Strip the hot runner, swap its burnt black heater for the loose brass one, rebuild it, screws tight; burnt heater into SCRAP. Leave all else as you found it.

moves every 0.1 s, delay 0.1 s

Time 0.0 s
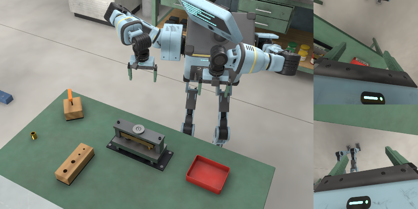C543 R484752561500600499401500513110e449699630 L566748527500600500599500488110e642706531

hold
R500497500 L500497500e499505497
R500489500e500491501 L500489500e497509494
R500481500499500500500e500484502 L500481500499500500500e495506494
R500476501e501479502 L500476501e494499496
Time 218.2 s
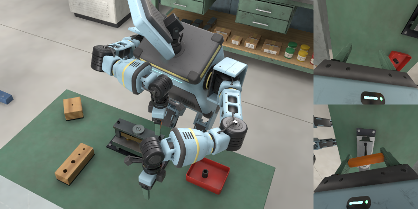C543 R504748478500600500472500404083e445696528 L496760412500600500546500589078e567717440

R500500500499552501500
R500500500499553501500e505486505
R500500500499553501500
R500500500499552501500e507485506
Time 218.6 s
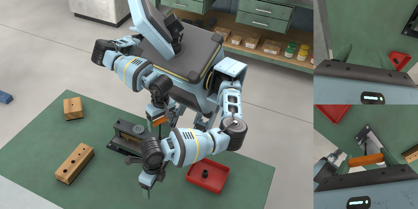C543 R504748478500600500411500454083e447690530 L497760412500600500546500589078e567717440

R500500499499552501500
R500500499499553501500e509485506
R499500499499553501500
R499500499499548501500e509486506
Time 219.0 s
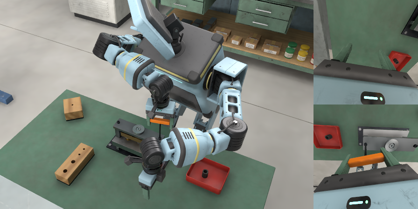C543 R504748478500600500405500532083e450684532 L497760412500600500546500589078e567717440

R499497499500530501500
R499494500500507501500e500501499
R499494500500480501500e493511495
R499498500500459500500e491515493
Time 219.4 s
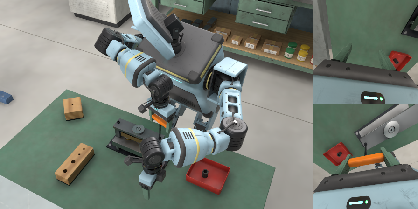C543 R504747478500600500429500570083e452681534 L497760411500600500546500589078e567717440

R500500500500451500500
R500500501500450500500
R500500501501450500500e494514495
R499501500501454500500
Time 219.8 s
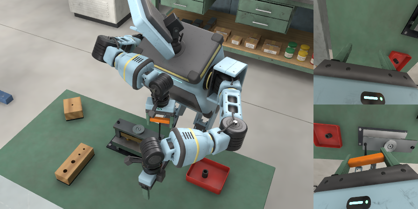C543 R504746478500600500400500509083e448688531 L496760412500600500546500589078e567717440

R500502500500472500500
R500502500500490500500
R500504500e500500500
R500506500e500500500
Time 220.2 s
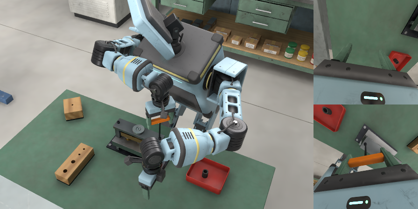C543 R504747478500600500406499465083e446692529 L496760412500600500546500589078e567717440

Re500500500
hold
hold
R500497499
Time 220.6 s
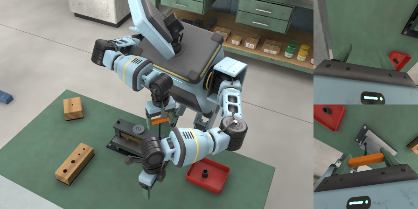C543 R504747479499600500406499465083e447691530 L497760412500600500546500589078e567717440

R500488499
R500481500
R501481501
R500488500
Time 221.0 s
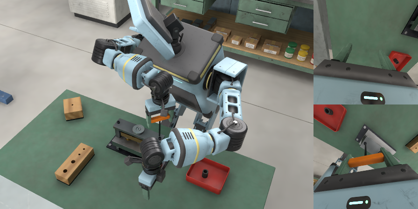C543 R504742478500600500406500465083e447690530 L496760411500600500546500589078e567717440

hold
hold
hold
hold
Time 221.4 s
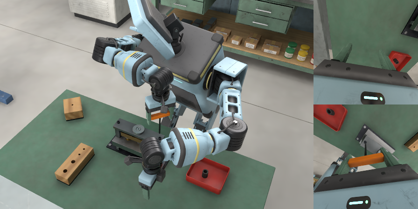C543 R504739478499600500406499465083e448689531 L496760412500600500546500589078e567717440

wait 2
R500507500
R501514500500499500500
R500516500
R500514501500499499500e497504499
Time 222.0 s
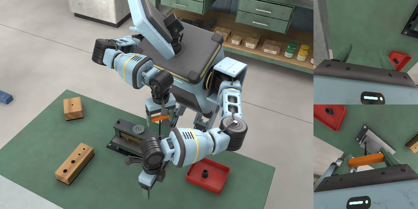C543 R504743478499600500407499464083e447690530 L496760412500600500546500589078e567717440

R500510501
R500506500
R500505500
R500505500
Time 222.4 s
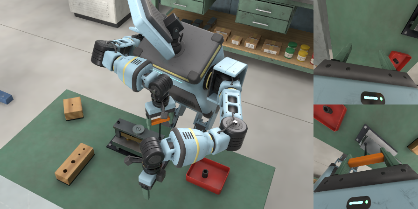C543 R504747479500600500407500463083e446692530 L496760412500600500546500589078e567717440

R500503500
hold
hold
R500502500500522501500
R500502500500545501500e506488504
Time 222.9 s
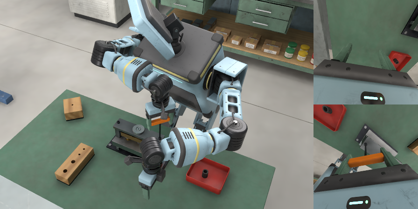C543 R504748479500600500405500468083e446692529 L496760412500600500546500589078e567717440

R500501499499553501500
R500501499499551501500
R500501499500532501500e507490503
R500501499500512501500
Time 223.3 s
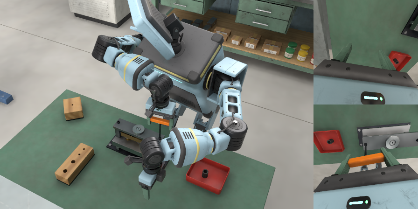C543 R504748479500600500408500538083e448687531 L497760412500600500546500589078e567717440

hold
hold
R500501500500511501500
R500501499500521501500
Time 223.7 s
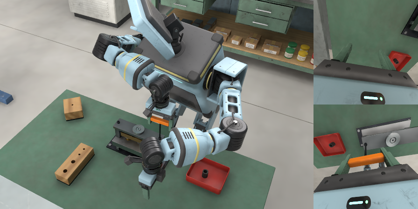C543 R504748478500600500410500544083e449686532 L496760412500600500546500589078e567717440

R500501499500525501500
R500501499500525501500
R500501499500526501500e506491504
R500501499500525501500e504495502
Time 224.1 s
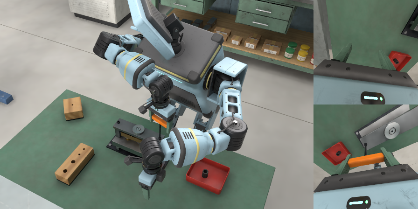C543 R505748478501600500430500571083e450684532 L496760412500600500546500589078e567717440

R500501500500516501500
R500501500500508501500
hold
hold
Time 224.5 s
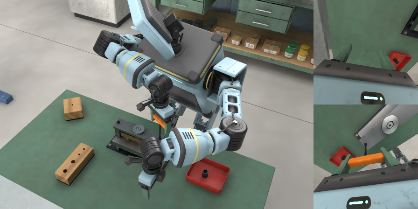C543 R504748478501600500442501582083e451683533 L496760412500600500546500589078e567717440

R500500499500498501500
R500497499500493501500
R500486500500494501500
R499475500500499501500
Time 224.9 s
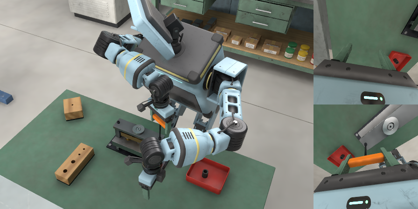C543 R505747478500600500438500578083e451684533 L496760411500600500546500589078e567717440

R496475503e497495505
R491480507500502500500e488500505
R479490513500503500500
R468497520500504500500
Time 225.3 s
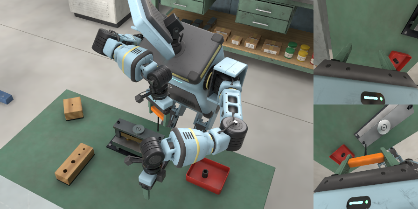C543 R501737480500600500439500579083e449682535 L497760411500600500546500589078e567717440

R458500527500504500500
R452501532500505500500e456496535
R449501534501505500500e457498539
R449501534501505500500e458505540
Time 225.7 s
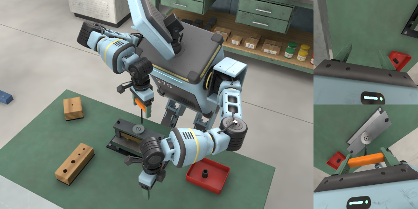C543 R482737493500600499445501584083e432680547 L496760412500600500546500589078e567717440

R450502533501505500500e457517538
R450502533501505500500
R449503533500505500500
R449505533500505501500
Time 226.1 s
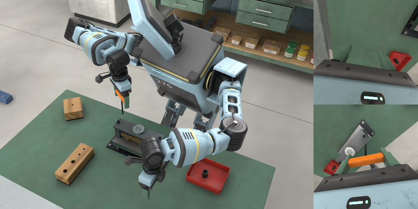C543 R460738508500600500452501588083e413686565 L496760411500600500546500589078e567717440

R450507533501505501500
R450509532501506500500e480518549
R450510532501506500500e484519550
R450511532500505500500e488522549
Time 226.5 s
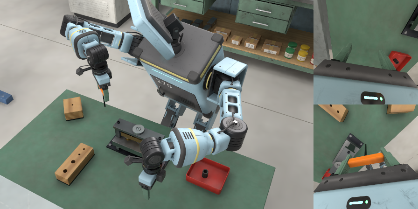C543 R438742524500600500460500591083e402694588 L496760411500600500546500589078e567717440

R451511532500505500500e491524548
R451511532500505501500e495524545
R451511532500505501500e499523543
R451512532501505500500e502522539
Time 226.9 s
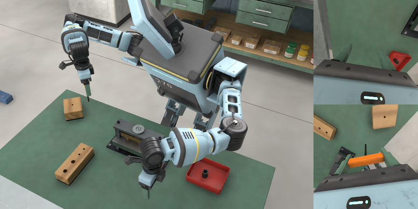C543 R416747538500600499467501594083e398704610 L496760412500600500546500589078e567717440

R452511531501505500500
R455511528500505501500
R465514522500504501500
R476519515
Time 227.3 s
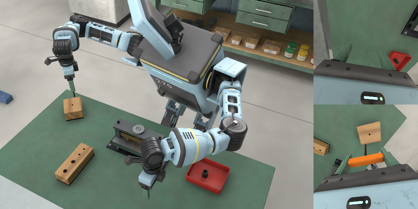C543 R396752552500600500474500597083e400714626 L496760412500600500546500589078e567717440

R487521507500501501500
R495520502
R499513500500500500500
hold
